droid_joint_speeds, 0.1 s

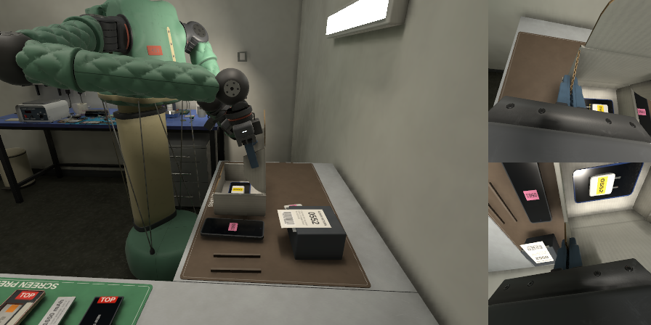R joints 78 46 -88 92 -100 67 3, 890 -238 989, 21 19 -96, -69 73 -1, 2. L joints 34 3 -51 104 -21 -113 69, 753 -69 983, 63 38 -68, 52 -85 0, 2. Torso joints 790. Base. Camera 1308 -764 1263, -60 70 -38, 76 65 0

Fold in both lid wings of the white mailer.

[-0.23, 0.32, 0.09, 0.43, -0.54, -0.69, 0.78, 1.00, -0.22, -0.25, -0.07, -0.26, -1.10, 0.05, 0.17, 1.00, -0.001, 0.000, 0.000, 0.00]
